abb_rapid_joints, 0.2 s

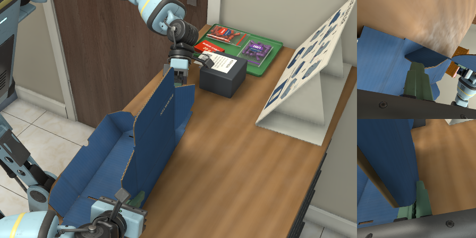R joints 82 34 -63 60 -46 69 -86, 604 -140 66, 1 93 -36, 100 -1 -1, 3. L joints 95 52 -84 87 -59 48 -145, 572 185 69, 19 -74 -64, 21 -61 76, 0. Torso joints 451. Base. Camera 933 -725 923, -27 68 -68, 93 36 0
T_ROB_R: MoveAbsJ [81.9,34.2,-63.5,59.6,-45.9,68.6,-86.2], vmax, fine, tool0;
T_ROB_R: g_MoveTo 2.5;
T_ROB_L: MoveAbsJ [95.2,51.6,-84.5,87.4,-58.6,48.3,-144.9], vmax, fine, tool0;
T_ROB_L: g_MoveTo 0.0;
Set_torso [451.5];
Set_base [0.0,0.0,0.0];

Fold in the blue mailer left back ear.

T_ROB_R: MoveAbsJ [81.7,34.3,-63.6,59.6,-46.2,68.4,-86.7], vmax, fine, tool0;
T_ROB_R: g_MoveTo 0.0;
T_ROB_L: MoveAbsJ [88.7,47.3,-80.2,82.2,-54.8,42.7,-153.1], vmax, fine, tool0;
Set_base [-0.2,0.0,0.0];
